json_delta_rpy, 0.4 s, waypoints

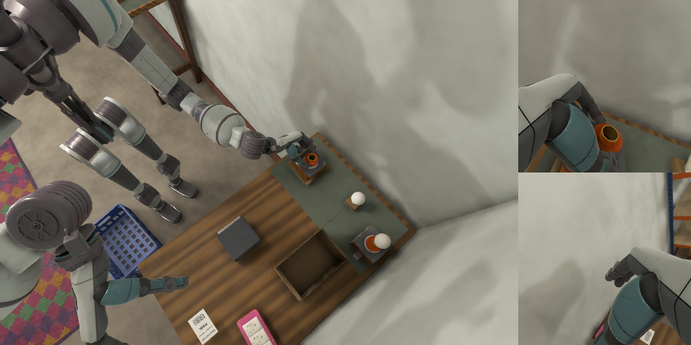R 661 -308 539, 76 19 -62, 7 -97 -21, 119, tips 21 -14 152, 30 130 154, 6 130 155. L 725 329 85, 81 -1 -59, 1 -100 3, 31, tips 21 -23 153, 22 -92 154, 9 -56 79. Base. Camera 779 -163 1083, -18 31 -93, 87 50 0

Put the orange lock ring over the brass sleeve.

{"right": {"position": {"x": 0.1, "y": 0.0, "z": -0.1}, "thumb": {"thumb_x": -0.1, "thumb_y": 0.1, "thumb_z": 0.0}}, "left": {"position": {"x": 0.0, "y": 0.0, "z": -9.6}, "grip": 0.13, "thumb": {"thumb_x": 0.4, "thumb_y": -11.8, "thumb_z": -1.8}, "index": {"index_x": 1.0, "index_y": 11.9, "index_z": -1.8}, "middle": {"middle_x": 0.0, "middle_y": -0.1, "middle_z": 0.0}}, "base": {"forward": 0.1, "left": 0.0, "turn_left": 0.0}}
